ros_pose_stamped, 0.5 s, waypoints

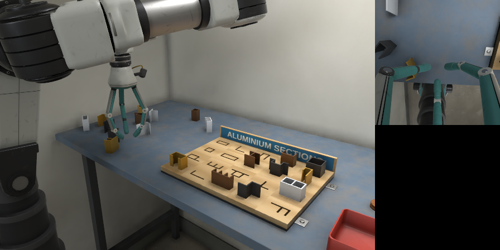R 330 3 876, 0 -1 -100, -41 -91 1, 32, tips 0 -22 200, 20 11 200, -19 11 200. Base. Camera -139 -729 1217, 66 67 -35, 71 -71 -2
pose: {position: {x: 0.3301, y: 0.0030, z: 0.8759}, orientation: {x: 0.978, y: -0.210, z: 0.002, w: 0.005}}
gripper: {position: 0.0321}
thumb: {thumb_x: 0.0000, thumb_y: -0.0222, thumb_z: 0.1997}
index: {index_x: 0.0197, index_y: 0.0114, index_z: 0.1997}
middle: {middle_x: -0.0195, middle_y: 0.0112, middle_z: 0.1995}
base: {forward: 0.0000, left: 0.0000, turn_left: 0.000}

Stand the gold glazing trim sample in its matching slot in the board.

pose: {position: {x: 0.3021, y: 0.0692, z: 0.8762}, orientation: {x: 0.956, y: -0.293, z: -0.001, w: 0.000}}
gripper: {position: 0.0322}
thumb: {thumb_x: 0.0000, thumb_y: -0.0223, thumb_z: 0.1997}
index: {index_x: 0.0191, index_y: 0.0109, index_z: 0.1996}
middle: {middle_x: -0.0195, middle_y: 0.0113, middle_z: 0.1995}
